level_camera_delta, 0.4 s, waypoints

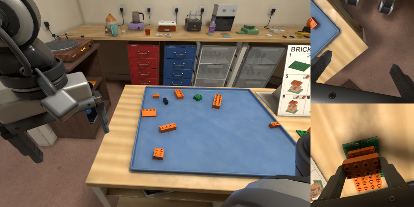R 655 345 315, 0 100 -1, -15 -1 -99, 62. L -158 226 171, 0 100 0, -84 0 -55, 110. Base. Camera 1223, 0 62 78, 100 0 0

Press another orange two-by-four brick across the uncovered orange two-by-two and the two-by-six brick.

R500507500501499501490 L500500500 B500500500
